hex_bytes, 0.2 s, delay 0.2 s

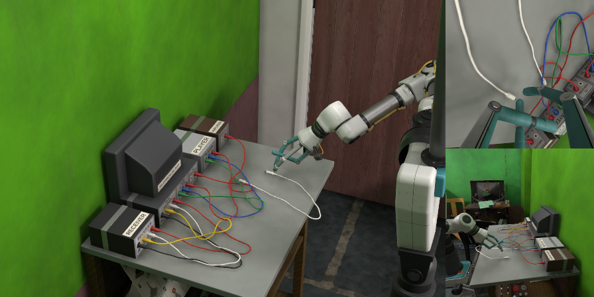R 177 1400 1943, -61 79 10, -78 -62 13, 40, tips 0 53 154, 11 6 200, -11 7 200. Base. Camera 1454, -1 56 83, 100 1 0

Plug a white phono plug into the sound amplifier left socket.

79F82B8167FB6FE928C56800800800800800800800800800800800800
